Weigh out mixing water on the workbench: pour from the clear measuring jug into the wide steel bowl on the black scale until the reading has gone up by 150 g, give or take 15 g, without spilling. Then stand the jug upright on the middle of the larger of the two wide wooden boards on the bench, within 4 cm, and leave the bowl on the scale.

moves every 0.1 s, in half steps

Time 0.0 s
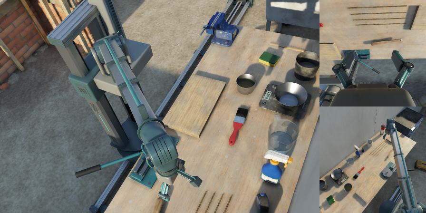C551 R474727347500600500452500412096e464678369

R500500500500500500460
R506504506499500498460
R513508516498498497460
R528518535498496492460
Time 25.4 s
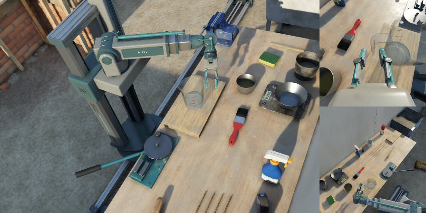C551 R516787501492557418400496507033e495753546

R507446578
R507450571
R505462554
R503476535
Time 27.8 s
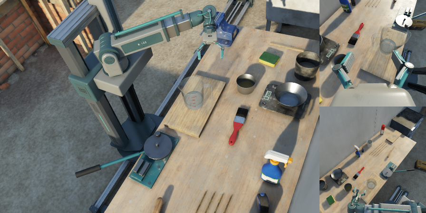C551 R518763521492557419400495507096e498733564

hold
hold
hold
hold
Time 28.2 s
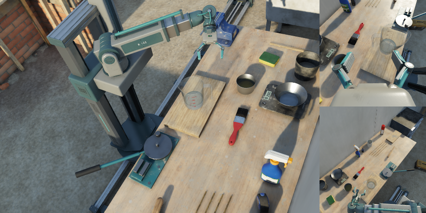C551 R518763521492557419400495507096e498733564

hold
hold
hold
hold
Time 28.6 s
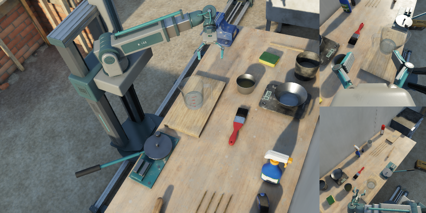C551 R518763521492557419400495507096e498733564

done
